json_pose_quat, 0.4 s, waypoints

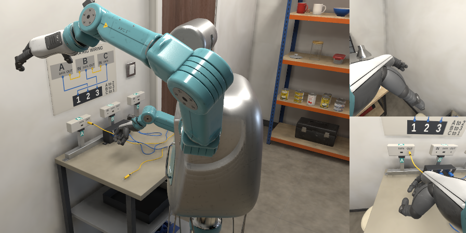R 432 -348 111, 42 44 -80, 61 -78 -11, 11, tips 17 29 107, 18 65 107, 6 43 74. L 450 221 649, 41 -65 -64, -85 -52 -1, 96, tips 15 12 123, 21 -106 124, 4 -106 125. Base. Camera 56 1023 860, 7 -92 -39, -100 -8 2
{"right": {"position": [0.432, -0.348, 0.111], "rotation": [0.151, -0.901, -0.293, -0.282], "gripper": 0.011, "thumb": [0.017, 0.029, 0.107], "index": [0.018, 0.065, 0.107], "middle": [0.006, 0.043, 0.074]}, "left": {"position": [0.450, 0.221, 0.649], "rotation": [0.203, 0.788, -0.445, 0.372], "gripper": 0.096, "thumb": [0.015, 0.012, 0.123], "index": [0.021, -0.106, 0.124], "middle": [0.004, -0.106, 0.125]}, "base": [0.000, 0.000, 0.000]}

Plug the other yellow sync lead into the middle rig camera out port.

{"right": {"position": [0.338, -0.264, 0.033], "rotation": [0.148, -0.809, -0.499, -0.272]}}
